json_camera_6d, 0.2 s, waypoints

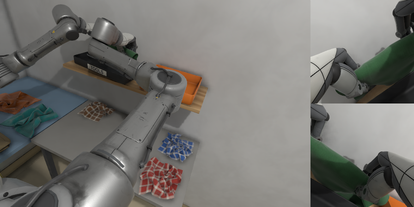R -137 -242 858, 3 53 85, 50 -74 44, 1, tips 17 38 133, 25 58 135, 7 53 136, -12 55 130. L -267 -301 912, 15 59 79, -58 70 -42, 0, tips 16 -38 134, 26 -53 135, 7 -50 135, -12 -52 131. Base. Camera 752, 13 -81 -57
{"right": {"position": [-0.137, -0.242, 0.858], "rotation": [-0.863, -0.414, 0.290, 0.505, -0.742, 0.442], "gripper": 0.001, "thumb": [0.017, 0.038, 0.133], "index": [0.025, 0.058, 0.135], "middle": [0.007, 0.053, 0.136], "ring": [-0.012, 0.055, 0.130]}, "left": {"position": [-0.267, -0.301, 0.912], "rotation": [0.804, 0.397, -0.443, -0.577, 0.703, -0.416], "gripper": 0.000, "thumb": [0.016, -0.038, 0.134], "index": [0.026, -0.053, 0.135], "middle": [0.007, -0.050, 0.135], "ring": [-0.012, -0.052, 0.131]}, "base": [0.000, 0.000, 0.000]}

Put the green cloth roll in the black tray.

{"right": {"position": [-0.143, -0.237, 0.849], "rotation": [-0.863, -0.412, 0.292, 0.504, -0.741, 0.445], "gripper": 0.000, "thumb": [0.018, 0.052, 0.129], "index": [0.023, 0.049, 0.131], "middle": [0.006, 0.046, 0.132], "ring": [-0.012, 0.054, 0.130]}, "left": {"position": [-0.273, -0.295, 0.904], "rotation": [0.802, 0.398, -0.446, -0.579, 0.702, -0.414], "gripper": 0.000, "thumb": [0.018, -0.057, 0.128], "index": [0.022, -0.042, 0.132], "middle": [0.006, -0.046, 0.133], "ring": [-0.012, -0.052, 0.131]}, "base": [0.000, 0.000, 0.000]}
